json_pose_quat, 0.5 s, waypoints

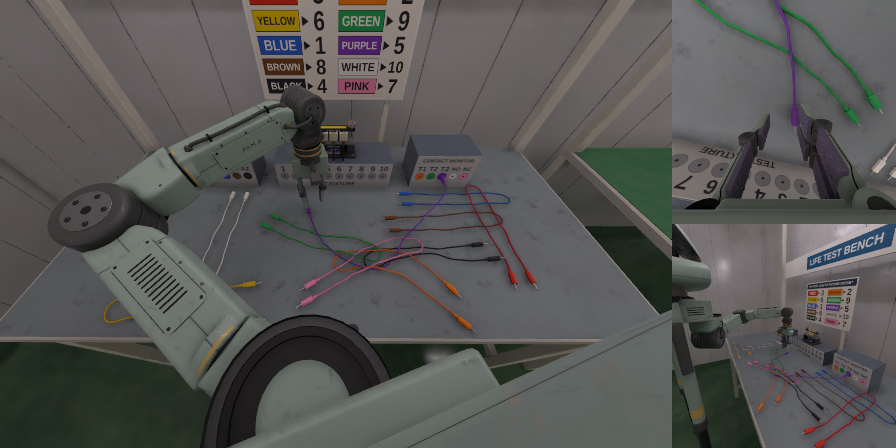R 678 -102 73, 0 0 -100, 4 100 0, 36. Base. Head -18 52. Camera 228 -23 527, 59 -19 -79, -31 -95 0
{"arm": {"position": [0.678, -0.102, 0.073], "rotation": [0.001, -0.022, -1.000, 0.002], "gripper": 0.036}, "base": [0.000, 0.000, 0.000], "head": [-0.315, 0.906]}

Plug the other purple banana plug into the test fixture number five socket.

{"arm": {"position": [0.681, -0.086, 0.064], "rotation": [0.000, -0.002, -1.000, 0.000]}}
